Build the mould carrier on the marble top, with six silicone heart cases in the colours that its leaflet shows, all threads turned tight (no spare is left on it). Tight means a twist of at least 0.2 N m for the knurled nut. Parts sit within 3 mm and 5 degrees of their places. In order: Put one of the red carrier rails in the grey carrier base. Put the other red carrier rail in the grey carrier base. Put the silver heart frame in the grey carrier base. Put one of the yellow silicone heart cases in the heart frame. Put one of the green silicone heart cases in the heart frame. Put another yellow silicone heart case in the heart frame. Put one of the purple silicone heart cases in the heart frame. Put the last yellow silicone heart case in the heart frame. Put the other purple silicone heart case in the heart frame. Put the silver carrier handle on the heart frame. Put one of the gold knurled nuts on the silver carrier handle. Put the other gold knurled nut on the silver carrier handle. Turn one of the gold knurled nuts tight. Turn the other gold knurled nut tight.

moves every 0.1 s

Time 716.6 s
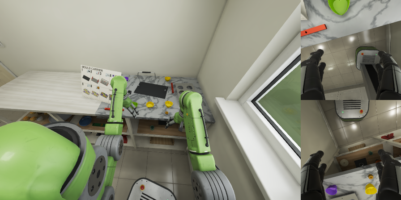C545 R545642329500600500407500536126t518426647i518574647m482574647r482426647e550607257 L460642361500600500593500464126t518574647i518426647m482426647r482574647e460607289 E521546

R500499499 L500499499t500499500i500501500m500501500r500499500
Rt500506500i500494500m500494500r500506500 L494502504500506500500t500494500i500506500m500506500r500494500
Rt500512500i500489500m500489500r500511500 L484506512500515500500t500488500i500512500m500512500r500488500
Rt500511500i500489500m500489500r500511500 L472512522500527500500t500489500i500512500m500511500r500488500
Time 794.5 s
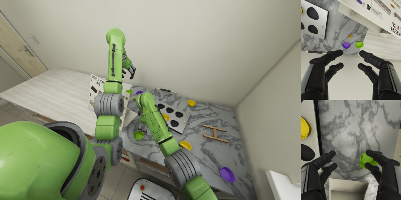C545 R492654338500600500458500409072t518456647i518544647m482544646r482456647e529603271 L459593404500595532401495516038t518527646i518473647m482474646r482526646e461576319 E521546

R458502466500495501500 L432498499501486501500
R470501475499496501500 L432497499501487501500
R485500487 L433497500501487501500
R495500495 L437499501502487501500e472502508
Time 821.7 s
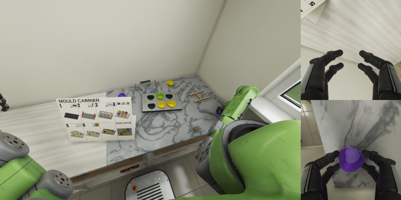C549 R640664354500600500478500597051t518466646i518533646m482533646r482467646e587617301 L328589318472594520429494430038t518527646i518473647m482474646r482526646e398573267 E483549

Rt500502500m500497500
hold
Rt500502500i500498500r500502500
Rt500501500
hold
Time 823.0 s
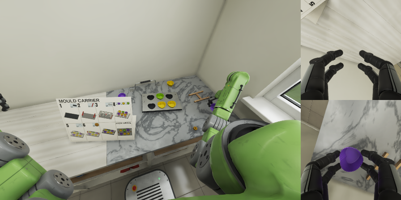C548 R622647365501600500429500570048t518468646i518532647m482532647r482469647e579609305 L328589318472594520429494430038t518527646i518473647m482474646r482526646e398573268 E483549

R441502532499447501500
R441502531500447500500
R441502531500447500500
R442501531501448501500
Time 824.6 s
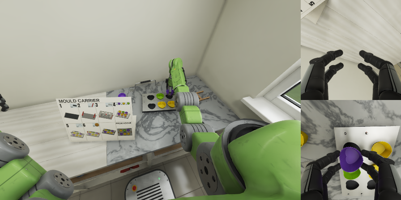C549 R544650407500600500508500400047t518468646i518532647m482532646r482469646e545593330 L329589317472594520429494430038t518527646i518473647m482474646r482526646e398573267 E483549

R501499499501501500500
hold
hold
R502508498
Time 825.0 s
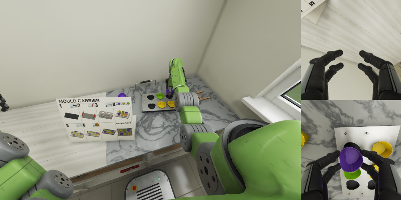C549 R544650408500600501507501400047t518468646i518532647m482532646r482469646e545593330 L329589317472594520429494430038t518527646i518473647m482474646r482526646e398573267 E483549

R502517497501501499500
R502521497
R501518499501501499500
R501516499
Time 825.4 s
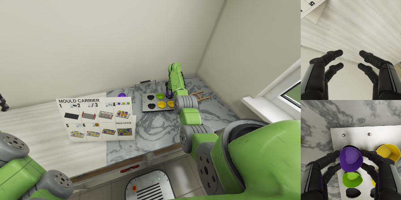C549 R545658407501600501506501400047t518468646i518532647m482532646r482469646e545598329 L329589317472594520429494430038t518527646i518473647m482474646r482526646e398573267 E483549

R500515498
R501509498t500497500i500503500m500503500r500497500
Rt500491501i500509501m500509501r500490501
Rt500487500i500514500m500514501r500486501
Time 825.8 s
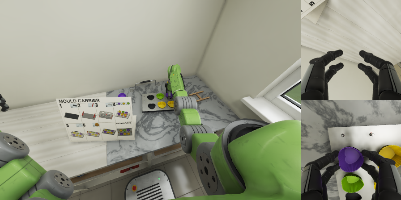C549 R545661408502600501506501400057t518462647i518535647m482535646r482463647e545599329 L329589318472594520429494430038t518527646i518473647m482474646r482526646e399573267 E483549

Rt500489500i500514500m500514501
Ri500512499m500512500
Ri500505500m500510500
Ri500501500m500509500
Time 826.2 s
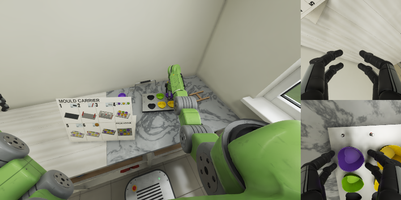C549 R545661407501600501506501400078t518454647i518548646m482544646r482455647e545599329 L329589318472594520429494430038t518527646i518473647m482474646r482526646e398573267 E483549

Ri500499500m500508500
Ri500498500
hold
Rm500503500
Rm500501501
R501499499t500497500i500502500m500503501r500497500
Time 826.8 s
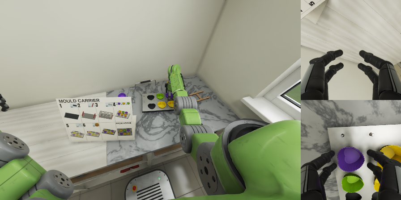C549 R545661407501600501506501400077t518454647i518547647m482550646r482454647e545599329 L329589318472594520429494430038t518527646i518473647m482474646r482526646e398573267 E483549

R501487498
R503473497501502500500t500502500i500498500m500499500r500502500
R516464492501510500500m500497500
R533464486500520500500m500496500
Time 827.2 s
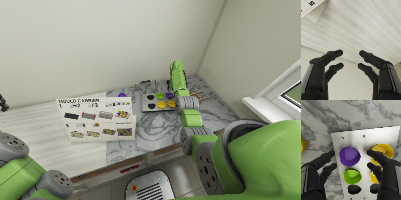C549 R547653406502600502500502400076t518454647i518546647m482550647r482454647e546597327 L329589317472594520429494430038t518527646i518473647m482474646r482526646e399573267 E483549

R549471482500530501500m500496500
R559479480500537501500m500496500
R564484478499540501500i500496500r500503500
R565483478499540501500t500508499i500486499m500488499r500514498
